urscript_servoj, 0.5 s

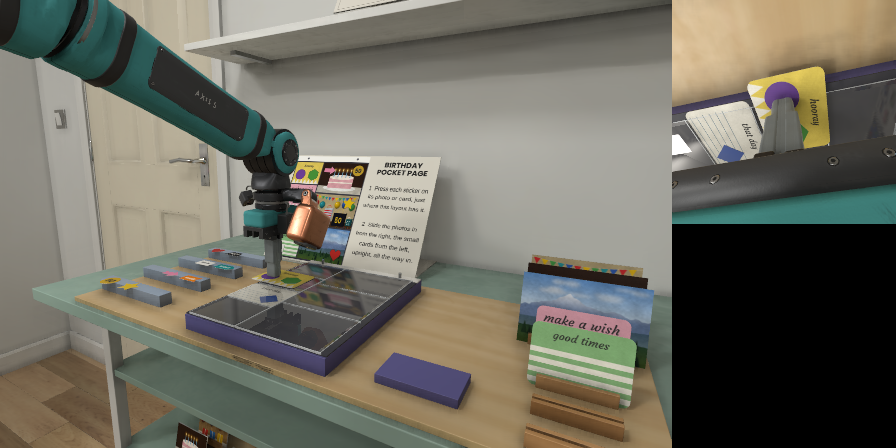R joints 14 6 106 0 68 91, 681 -154 55, 0 0 -100, 96 -27 0, 0. Camera -8 -464 288, 95 26 -19, 26 -97 0
servoj([0.2443, 0.1114, 1.8454, 0.0034, 1.1827, 1.5951])
rq_move(255)

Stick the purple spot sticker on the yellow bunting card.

servoj([0.2443, 0.1145, 1.8510, 0.0025, 1.1743, 1.5960])
rq_move(254)
